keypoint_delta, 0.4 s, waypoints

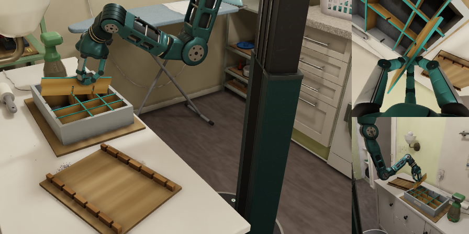R -287 501 1068, -31 95 -5, 58 15 -80, 0, tips 0 -12 153, 6 3 152, -6 3 151. Base. Camera 689, 0 51 86, 100 0 0

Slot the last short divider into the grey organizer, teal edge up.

R442514581533509554564514503t500531479i476480476m525479476 B500500500
